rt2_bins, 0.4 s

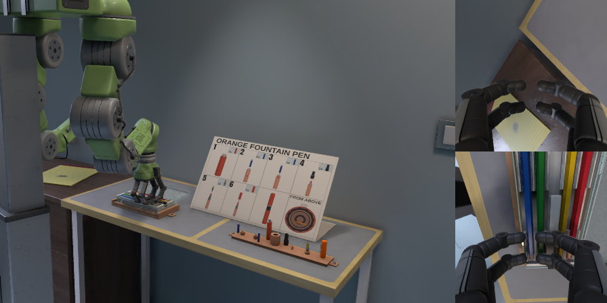R 351 -4 37, 1 -7 -100, 99 17 0, 13, tips 18 -15 130, 18 14 130, -18 14 130, -18 -14 130. L 439 408 101, 49 29 -82, -48 -70 -53, 14, tips 18 15 131, 18 -15 130, -18 -16 130, -18 15 130. Base. Camera -568 -1238 598, 71 67 -23, 69 -72 4

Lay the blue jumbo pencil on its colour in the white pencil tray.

0 129 130 142 130 126 125 227 128 128 128 128 128 128 128 128 128 128 128 128 128 128 128 128 128 128 226 128 128 128 128 128 128 128 128 128 128 128 128 128 128 128
